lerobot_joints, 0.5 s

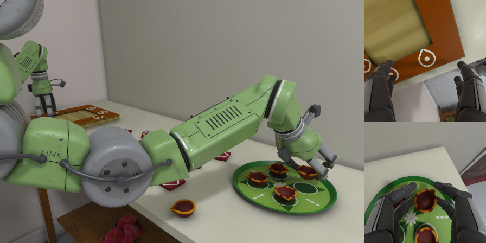R joints 31 -14 67 57 29 -80 105, 590 -479 63, 61 -26 -75, -39 -92 0, 34, tips 18 -25 147, 18 25 147, -18 26 147, -18 -27 147. L joints 39 10 64 37 127 140 142, 482 509 67, 4 1 -100, -58 -81 -3, 126, tips 18 74 147, 18 -74 147, -18 -74 147, -18 74 147. Torso joints 613. Base. Camera -45 -538 360, 78 54 -31, 56 -83 -1
{"right_j1.pos": 31.4, "right_j2.pos": -13.9, "right_j3.pos": 66.8, "right_j4.pos": 56.5, "right_j5.pos": 28.8, "right_j6.pos": -80.5, "right_j7.pos": 104.7, "right_grip.pos": 27, "right_thumb_x.pos": 18.4, "right_thumb_y.pos": -24.6, "right_thumb_z.pos": 146.7, "right_index_x.pos": 18.4, "right_index_y.pos": 24.9, "right_index_z.pos": 147.0, "right_middle_x.pos": -18.4, "right_middle_y.pos": 26.4, "right_middle_z.pos": 146.9, "right_ring_x.pos": -18.4, "right_ring_y.pos": -27.1, "right_ring_z.pos": 147.0, "left_j1.pos": 38.5, "left_j2.pos": 9.7, "left_j3.pos": 64.5, "left_j4.pos": 37.2, "left_j5.pos": 127.2, "left_j6.pos": 140.3, "left_j7.pos": 142.3, "left_grip.pos": 100, "left_thumb_x.pos": 18.4, "left_thumb_y.pos": 74.0, "left_thumb_z.pos": 146.6, "left_index_x.pos": 18.4, "left_index_y.pos": -74.1, "left_index_z.pos": 146.5, "left_middle_x.pos": -18.4, "left_middle_y.pos": -74.1, "left_middle_z.pos": 146.5, "left_ring_x.pos": -18.4, "left_ring_y.pos": 74.1, "left_ring_z.pos": 146.5, "t1.pos": 613.0, "forward.pos": 0.0, "left.pos": 0.0, "turn_left.pos": 0.0}

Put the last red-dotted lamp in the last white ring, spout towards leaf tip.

{"right_j1.pos": 30.5, "right_j2.pos": -14.0, "right_j3.pos": 63.6, "right_j4.pos": 56.0, "right_j5.pos": 24.7, "right_j6.pos": -74.8, "right_j7.pos": 105.6, "right_grip.pos": 27, "right_thumb_x.pos": 18.4, "right_thumb_y.pos": -25.2, "right_thumb_z.pos": 146.6, "right_index_x.pos": 18.4, "right_index_y.pos": 24.6, "right_index_z.pos": 147.2, "right_middle_x.pos": -18.4, "right_middle_y.pos": 4.4, "right_middle_z.pos": 139.8, "right_ring_x.pos": -18.4, "right_ring_y.pos": -4.0, "right_ring_z.pos": 139.9, "left_j1.pos": 38.5, "left_j2.pos": 9.6, "left_j3.pos": 64.5, "left_j4.pos": 37.2, "left_j5.pos": 127.2, "left_j6.pos": 140.3, "left_j7.pos": 142.3, "left_grip.pos": 100, "left_thumb_x.pos": 18.4, "left_thumb_y.pos": 74.0, "left_thumb_z.pos": 146.6, "left_index_x.pos": 18.4, "left_index_y.pos": -74.1, "left_index_z.pos": 146.5, "left_middle_x.pos": -18.4, "left_middle_y.pos": -74.1, "left_middle_z.pos": 146.5, "left_ring_x.pos": -18.4, "left_ring_y.pos": 74.1, "left_ring_z.pos": 146.5, "t1.pos": 613.0, "forward.pos": 0.1, "left.pos": 0.1, "turn_left.pos": 0.0}
